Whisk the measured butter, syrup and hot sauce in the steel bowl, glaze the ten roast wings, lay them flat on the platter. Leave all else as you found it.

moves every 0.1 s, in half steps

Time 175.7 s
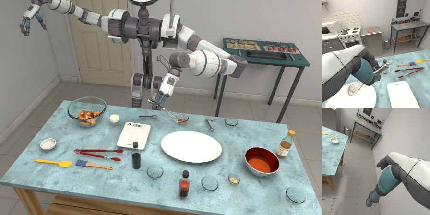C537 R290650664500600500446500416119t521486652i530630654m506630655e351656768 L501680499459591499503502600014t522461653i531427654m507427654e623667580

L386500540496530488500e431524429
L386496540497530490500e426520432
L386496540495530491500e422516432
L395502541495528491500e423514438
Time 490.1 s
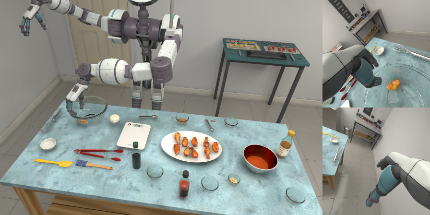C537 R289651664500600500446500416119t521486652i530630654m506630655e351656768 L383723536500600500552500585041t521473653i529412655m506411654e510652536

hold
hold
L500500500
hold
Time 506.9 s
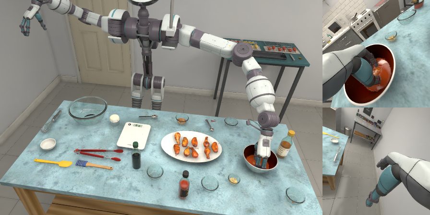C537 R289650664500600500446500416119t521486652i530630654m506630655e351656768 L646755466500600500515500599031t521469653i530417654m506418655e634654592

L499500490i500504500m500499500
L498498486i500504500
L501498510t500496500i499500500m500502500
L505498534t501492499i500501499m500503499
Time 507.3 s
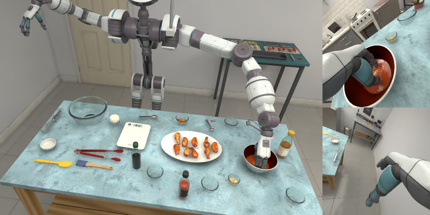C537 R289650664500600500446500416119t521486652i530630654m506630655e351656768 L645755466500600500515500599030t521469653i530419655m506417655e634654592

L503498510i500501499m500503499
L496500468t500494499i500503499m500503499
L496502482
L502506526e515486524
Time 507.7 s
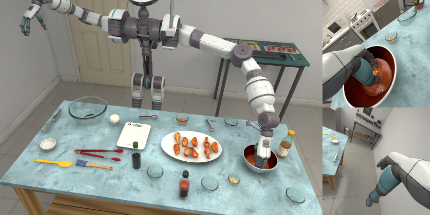C537 R289651664500600500446500416119t521486652i530630654m506630655e351656769 L645755465500600500515500599027t522466653i530419654m506418654e633654591

L506500515m500503500
L499498478t500494499
L497496476t500493498i500504499m500503499
L498492500m500504499
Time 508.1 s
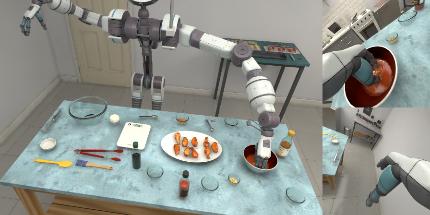C537 R290650664500600500446500416119t521486652i530630654m506630655e351656769 L645754464500600500515500599026t522466653i530420654m506419655e633654590

L504478514t500495499i500503500m500503499
L501464510
L501452504t500494499i500504499
L500450502t500492499m500504499
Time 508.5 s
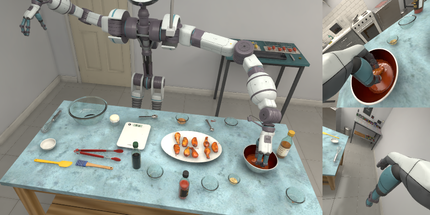C537 R290650664500600500446500416119t521486652i530630654m506630655e351656768 L646747466500600499515501599026t521466653i530420654m506419655e636651595

L500444498
L498440498t500494499i500503500m500503499
L500440498
L502452500
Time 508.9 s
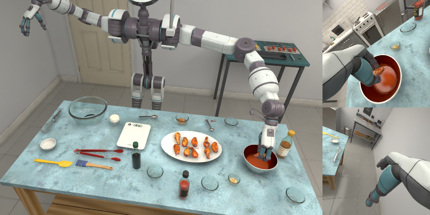C537 R289650664500600500446500416119t521486652i530630654m506630655e351656768 L646735466500600499514501599026t521466653i530420655m505419655e638648598

L500472500
hold
Lt500496499i500503499m500503500
Lt500496499
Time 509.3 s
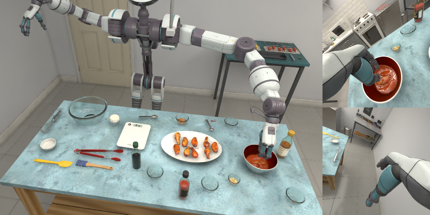C537 R289650664500600500446500416119t521486652i530630654m506630655e351656768 L646733466500600500515500599016t522460652i530424654m505423654e638647599

Lt500501501i500501501m500501501
Lt500500501i500501501m500504500
Li500502501
Lt500497501i500505500m500505500
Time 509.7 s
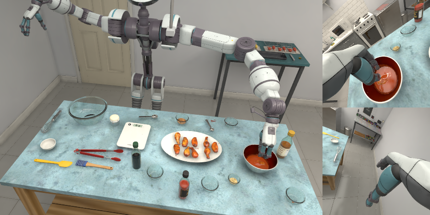C537 R289650664500600500446500416119t521486652i530630654m506630655e351656768 L646733466500600500515500599013t521460653i530426655m505427654e638647599

Li500505500m500504500
Lt500496500i500506500m500505500
Lt500495500i500506500m500505500
Lt500495500i500506500m500505500
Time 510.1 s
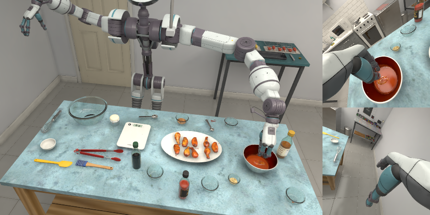C537 R290650664500600500446500416119t521486652i530630654m506630655e351656768 L646733466500600500515500599002t522455653i530433655m505433654e638647599

Lt500495500m500504500
L483496506500506500500t500495500
L458492514498516500500t500498499i500502499m500501500
L459492512498514500500t500495498i500504498m500502499
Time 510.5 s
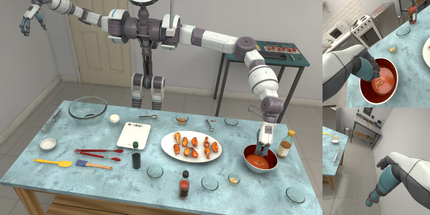C537 R290650664500600500446500416119t521486652i530630654m506630655e351656768 L641732468500600499521501598000t522451653i530435655m505436654e639647601

L481496507t500492498i500506498m501503499
L496498501t500496499i500502499m500501500
hold
hold
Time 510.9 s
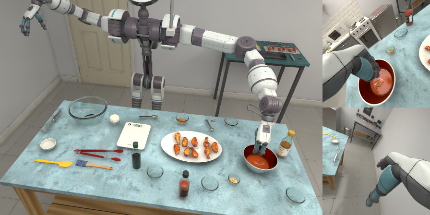C537 R289650664500600500446500416119t521486652i530630654m506630655e351656768 L639732468500600499522501598000t521450653i530435655m506437654e640647602

Li500503499
hold
hold
hold
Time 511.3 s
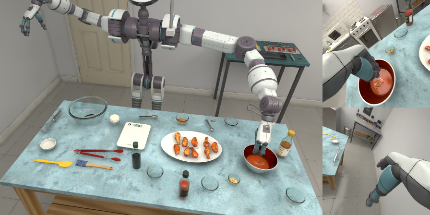C537 R289650664500600500446500416119t521486652i530630654m506630655e351656768 L639731468500600499522501598000t521450653i530435655m506437654e639647602

hold
hold
hold
hold
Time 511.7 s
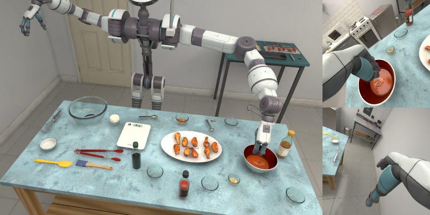C537 R290650664500600500446500416119t521486652i530630654m506630655e351656768 L639732468500600499522501598000t521450653i530435655m506437654e639647602

hold
hold
hold
hold
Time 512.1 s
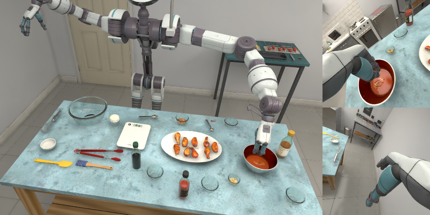C537 R289650664500600500446500416119t521486652i530630654m506630655e351656768 L639732468500600499522501598000t521450653i530435655m506437654e639647602

hold
hold
hold
hold
